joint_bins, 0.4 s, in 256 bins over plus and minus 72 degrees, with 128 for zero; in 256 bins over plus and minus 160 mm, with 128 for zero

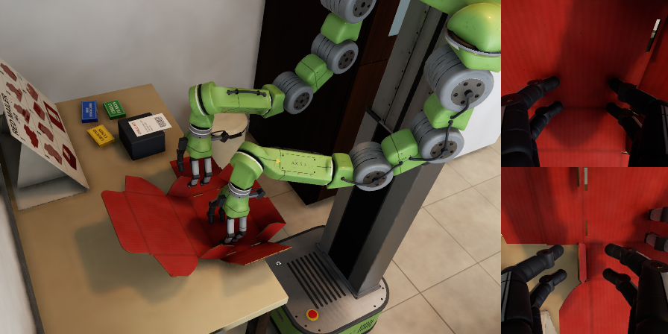R joints -7 -1 43 70 48 -131 -35, 544 -137 90, 13 3 -99, 1 100 3, 51, tips 19 -33 147, 18 33 146, -18 33 146, -18 -33 147. L joints -23 -6 46 60 30 -106 -35, 521 26 22, 21 -1 -98, 3 100 -1, 61, tips 18 38 147, 18 -39 147, -18 -37 147, -18 38 147. Torso joints 784. Base. Camera 937 717 1062, -40 -59 -70, -87 47 11

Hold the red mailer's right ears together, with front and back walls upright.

129 128 124 128 124 134 124 102 128 128 128 128 128 128 128 128 128 128 128 128 128 128 128 128 128 128 128 126 128 128 128 128 128 128 128 128 128 128 128 128 128 128 128 128
